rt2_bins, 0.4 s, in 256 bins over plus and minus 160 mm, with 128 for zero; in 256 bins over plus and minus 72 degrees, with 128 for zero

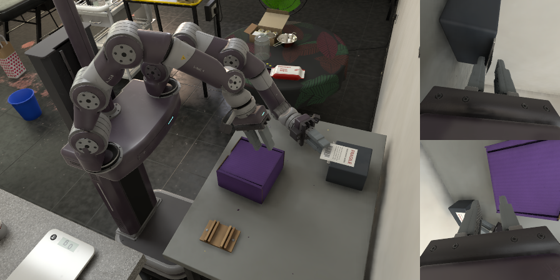R 521 5 170, 43 -4 -90, -89 10 -44, 34. L 677 144 76, 80 -59 -1, 1 1 100, 21. Base. Camera 726 -637 868, -36 61 -70, 90 42 -10

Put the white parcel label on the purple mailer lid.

0 128 128 127 128 128 128 176 128 128 128 128 128 128 210 128 128 128
